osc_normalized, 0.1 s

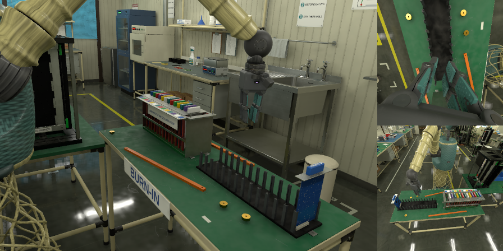R 716 -530 266, 0 2 -100, -84 55 1, 21. Base. Camera -84 -1080 538, 65 69 -32, 73 -68 4

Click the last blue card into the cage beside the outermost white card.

[-0.038, -0.180, -0.002, 0.001, -0.004, -0.199, 0.62, 0.000, 0.000, 0.000]
